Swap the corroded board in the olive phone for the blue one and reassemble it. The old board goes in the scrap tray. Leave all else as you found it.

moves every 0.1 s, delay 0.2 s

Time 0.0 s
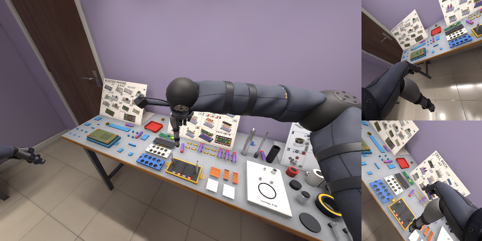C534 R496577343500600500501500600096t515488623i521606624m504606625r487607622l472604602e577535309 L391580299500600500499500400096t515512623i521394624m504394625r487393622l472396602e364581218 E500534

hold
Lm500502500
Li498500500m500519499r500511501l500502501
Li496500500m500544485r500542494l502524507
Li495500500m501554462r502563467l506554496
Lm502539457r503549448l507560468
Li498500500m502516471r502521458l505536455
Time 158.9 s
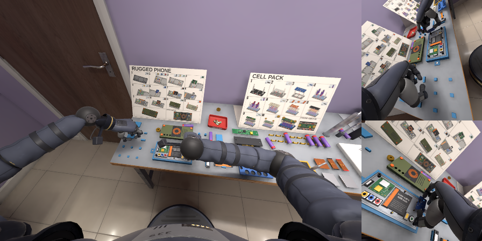C550 R506639324500600500512500599022t517521607i517572608m507544566r490542559l478540553e583606291 L440635334499600500408500461004t518467606i518439608m506457574r490460566l479461560e370581264 E500550

hold
hold
hold
hold
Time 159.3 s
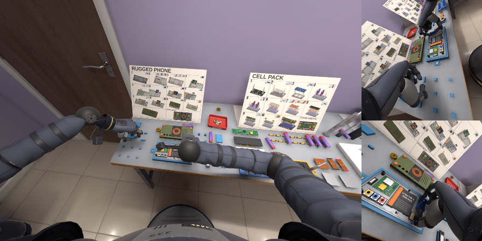C550 R504643324499600500512500599022t517521607i517572608m507544566r490542559l478540553e581608290 L440635334499600500408499461004t518467606i518439608m506457574r490460566l479461560e370581264 E500550

hold
R501502499500499502500
R501503498501499504500
R500503499
R500502500
R500502500
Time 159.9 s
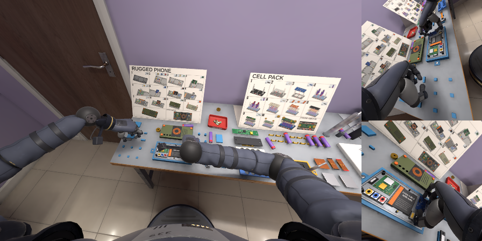C550 R505644324497600500511500599022t517521607i517572608m507544566r490542559l478540553e583608289 L440635334499600500408499461004t518467606i518439608m506457574r490460566l479461560e370581264 E500550

R500502500
R500502500500500501500
R500502500i500497499r500500501
Rt500501500i500499500r500500501
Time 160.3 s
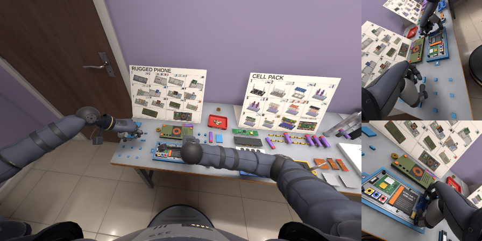C550 R504644324496600500511500599022t517521607i517572608m507544566r490542559l478540553e583609289 L440635334499600500408499461004t518467606i518439608m506457574r490460566l479461560e370581264 E500550

Rt500499500i500501500r500500499
Rt500497500i500502500r500500499
Ri500503500
Rt500499500m500500504r500499503l501499502
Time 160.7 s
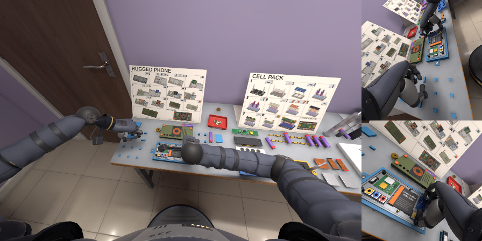C550 R504645324495600500511500599022t516521607i517572608m507544566r490542559l478540553e584609288 L440635334499600500408499461004t518467606i518439608m506457574r490460566l479461560e370581264 E500550

Rm500500506r500499505l501498503
hold
Rm500500503l500500502
Rr500500502l500500502
